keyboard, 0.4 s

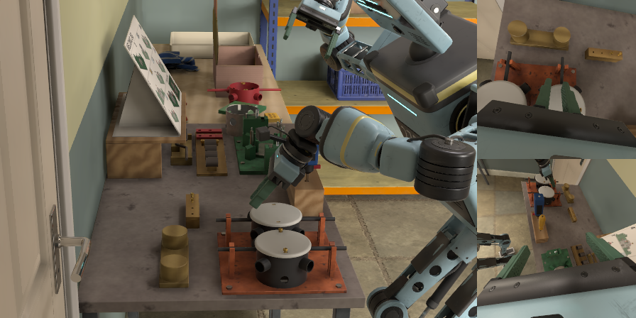R 192 460 2009, -31 64 -70, -92 -40 4, 110. L 52 682 1505, -57 82 4, 8 0 100, 21. Camera 1630, 1 37 93, 100 -2 0

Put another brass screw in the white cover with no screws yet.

L> a52 f21 w75 e7
